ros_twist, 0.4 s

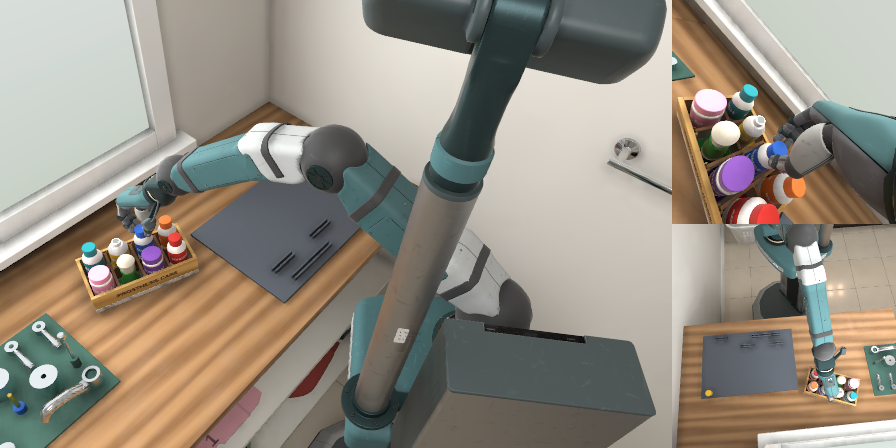R 316 668 112, 0 1 -100, 39 92 1, 18, tips 15 30 124, 25 62 125, 7 63 124. Base. Camera -402 282 1013, 67 -3 -75, 8 -99 11

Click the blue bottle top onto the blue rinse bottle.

twist: {linear: {x: 0.000, y: 0.001, z: 0.001}, angular: {x: 0.00, y: 0.00, z: 0.00}}
gripper: {position: 0.023}
thumb: {thumb_x: -0.009, thumb_y: -0.075, thumb_z: 0.025}
index: {index_x: 0.006, index_y: 0.042, index_z: 0.012}
middle: {middle_x: 0.003, middle_y: 0.041, middle_z: 0.015}
cmd_vel: {linear: {x: 0.000, y: 0.000}, angular: {z: 0.000}}
